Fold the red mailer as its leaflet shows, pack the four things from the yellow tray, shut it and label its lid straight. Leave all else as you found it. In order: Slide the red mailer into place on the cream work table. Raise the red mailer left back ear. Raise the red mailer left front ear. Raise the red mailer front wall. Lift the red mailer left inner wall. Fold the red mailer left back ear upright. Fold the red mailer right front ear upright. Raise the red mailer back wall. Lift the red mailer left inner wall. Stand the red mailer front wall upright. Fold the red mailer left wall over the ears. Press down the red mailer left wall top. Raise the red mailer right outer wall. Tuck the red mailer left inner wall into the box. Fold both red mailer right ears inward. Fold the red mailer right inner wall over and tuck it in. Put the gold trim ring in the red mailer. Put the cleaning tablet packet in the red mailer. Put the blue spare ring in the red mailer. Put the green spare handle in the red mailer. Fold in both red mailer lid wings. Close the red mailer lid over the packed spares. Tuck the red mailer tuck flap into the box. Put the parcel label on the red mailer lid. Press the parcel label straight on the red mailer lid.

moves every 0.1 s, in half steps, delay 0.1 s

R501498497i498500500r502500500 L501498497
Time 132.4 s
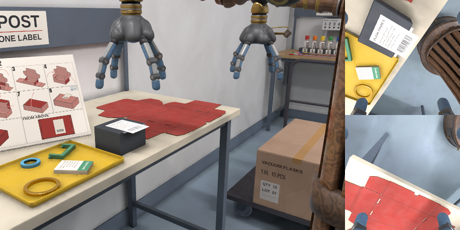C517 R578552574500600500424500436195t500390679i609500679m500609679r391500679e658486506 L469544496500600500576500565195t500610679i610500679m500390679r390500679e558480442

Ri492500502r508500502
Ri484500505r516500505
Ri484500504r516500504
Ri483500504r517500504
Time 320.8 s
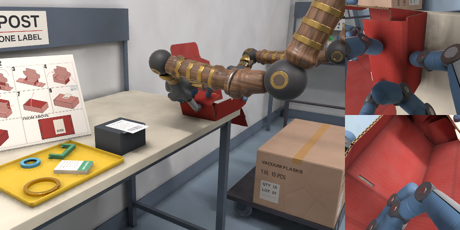C517 R559587626448554433421500561180t500402679i475500611m501602679r517500647e674536606 L522581575546563562530555422062t500529677i553500679m500447679r526500614e574540469

Rt500518500m498493501 Lt500500502
Rt500521500m498492501 Lt500498503
Rt500523500 Lt500496502
Lt500494501
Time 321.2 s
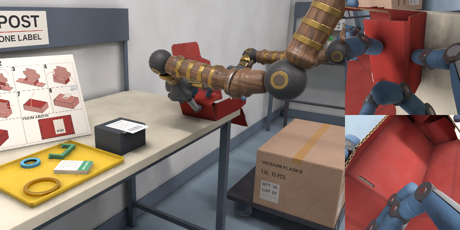C517 R559587626449554433421500561167t500413678i475500611m501600679r517500647e674536606 L522581575546563562530555422065t500532678i553500679m500447679r526500614e574540469

Rt500506501 Lt500494501
Rt500495502 Lt500496500
Lt500500499
Rt500491499 Lt500504498
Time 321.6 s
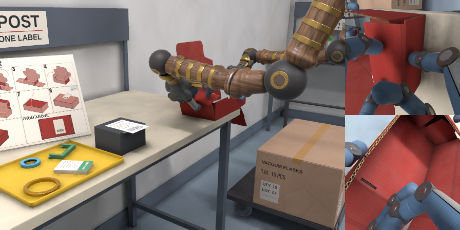C517 R559587626449554433421500561161t500418679i475500611m501599679r517500647e674536606 L522581575546563562530555422059t500526680i553500679m500447679r526500614e574540469

Rt500489498 Lt500508498
Rt500487497 Lt500509498
Lt500508499
Rt500501500m499495501 Lt500501501
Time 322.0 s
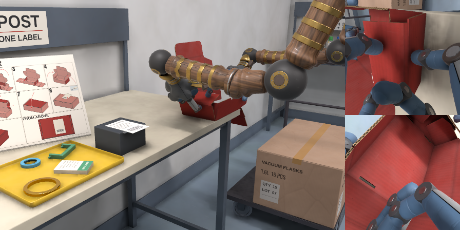C517 R559587626449554433421500561176t500403678i475500611m500598679r517500647e674536606 L522581575546563562530555422066t500533677i553500679m500447679r526500614e574540469

Rt500511502m499495501 Lt500496502
Lt500494502
Lt500491501
Lt500489500
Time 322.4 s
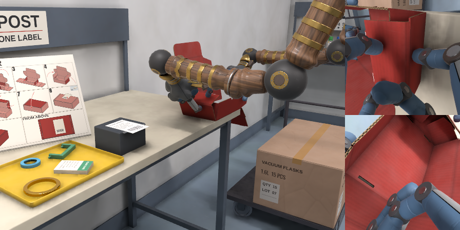C517 R559587626448554433421500561172t500406678i475500611m500598679r517500647e674536606 L522581575546563562530555422066t500533679i553500679m500447679r526500614e574540469

Rt500509501m501492501 Lt500489499
Rt500510502 Lt500494498
Rt500510502 Lt500502498
Rt500507502m500493501 Lt500509498
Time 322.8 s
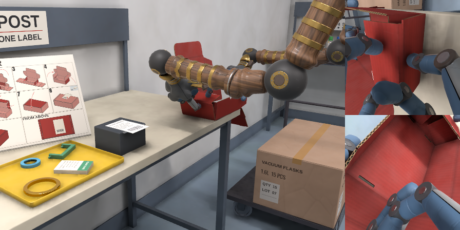C517 R559587626448554433421500561165t500411679i475500611m500597679r517500647e674536606 L522581575546563562530555422055t500522679i553500679m500447679r526500614e574540469

Rt500502502 Lt500509498
Rt500498501 Lt500510499
Lt500510501
Lt500505503
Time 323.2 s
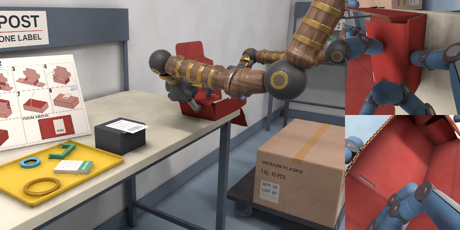C517 R559587626449554433421500561164t500412681i475500611m501595679r517500647e674536606 L522581575546563562530555422064t500532676i553500679m500447679r526500614e574540469

Rt500502498 Lt500497502
Rt500502496m500494501 Lt500493501
Rt500501495m500493501 Lt500488500
Rt500499497 Lt500488499
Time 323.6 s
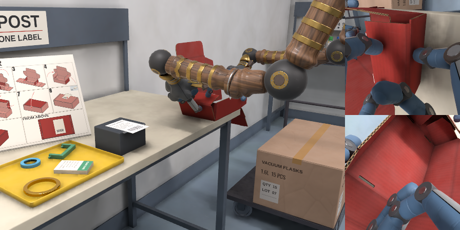C517 R559587626449554433421500561165t500411679i475500611m501595679r517500647e674536606 L522581575546563562530555422067t500534679i553500679m500447679r526500614e574540469

Rt500499500 Lt500487498
Rt500503504 Lt500493498
Lt500501499
Lt500511500
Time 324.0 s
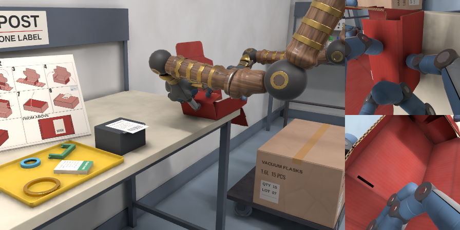C517 R559587626448554433421500561167t500407677i475500611m500594679r517500647e674536606 L522581575546563562530555422053t500520678i553500679m500447679r526500614e574540469

Lt500509498
Lt500510498
Lt500511500
Lt500506503
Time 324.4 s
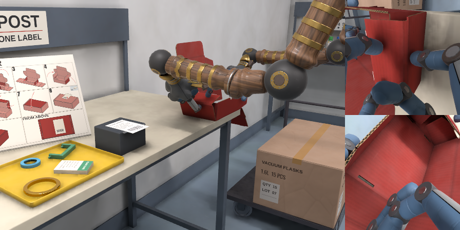C517 R559587626449554433421500561166t500409679i475500611m501594679r517500647e674536606 L522581575546563562530555422063t500530676i553500679m500447679r526500614e574540469

Lt500498503
Rt500505500m499492500 Lt500493502
Rm499489501 Lt500489500
Rm499486501 Lt500487499
